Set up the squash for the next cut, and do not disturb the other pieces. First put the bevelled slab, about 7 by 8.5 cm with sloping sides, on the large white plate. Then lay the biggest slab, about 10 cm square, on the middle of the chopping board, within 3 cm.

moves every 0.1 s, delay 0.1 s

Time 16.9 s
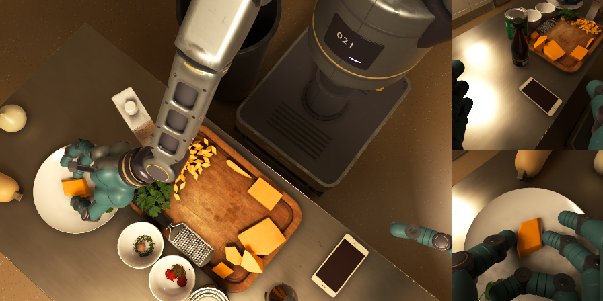C576 R408769295427568495497504600053t500461733i537566735m500542735r463465656e511616347 L595724235416555499499499600202t500620732i537383734m500383734r463383734e675581295

Rt500488500m500508500
Rt500487500m500507500
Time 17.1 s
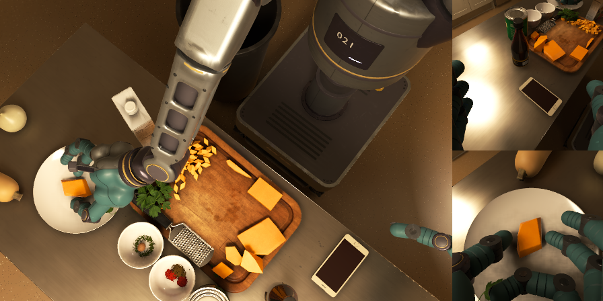C576 R408769295427568495497504600059t500457733i537569735m500544735r463465656e511616347 L595724235416555499499499600202t500620732i537383734m500383734r463383734e675581295

Rt500489499m500504499
hold
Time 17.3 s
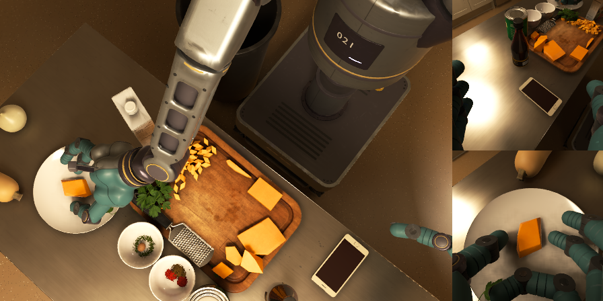C576 R408769295427568495497504600074t500448733i537569735m500550735r463465656e511616347 L595724235416555499499499600202t500620732i537383734m500383734r463383734e675581295

hold
hold
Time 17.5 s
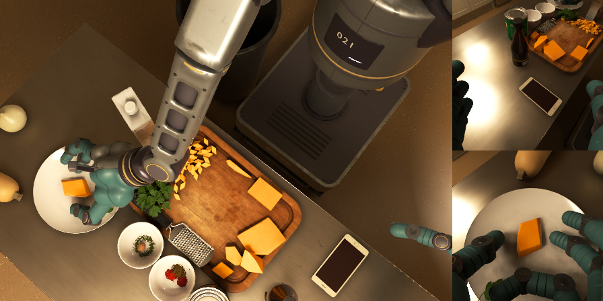C576 R408769295427568495497504600080t500443732i537569735m500551734r463465656e511616347 L595724235417555499499499600202t500620732i537383734m500383734r463383734e675581295

hold
R501491501
R503481501
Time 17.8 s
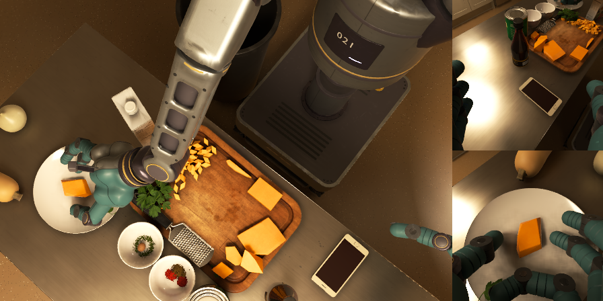C576 R408769295427568495497504600080t500443732i537569735m500551734r463465656e511615348 L595724235417555499499499600202t500620732i537383734m500383734r463383734e675581295

R507466499
R512458499
